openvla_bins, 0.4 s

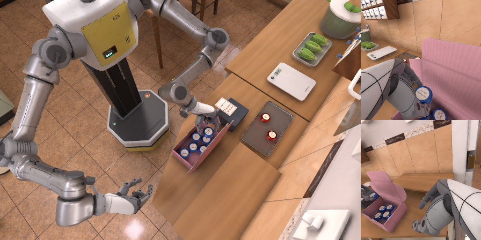R -130 232 696, 40 -29 87, 85 48 -23, 16, tips 15 28 134, 17 73 135, 7 47 80, -11 43 71. L 121 47 825, 15 80 58, -97 24 -9, 27, tips 14 -20 134, 16 -78 135, 7 -48 68, -11 -46 60. Base. Camera 896, -1 -43 -90

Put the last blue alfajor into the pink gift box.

128 128 128 128 128 128 41 128 128 128 128 128 128 128 128 128 128 128 128 92 185 114 128 124 118 27 128 128 128 128 128 128 128 128 128 128 128 128 128 128 128
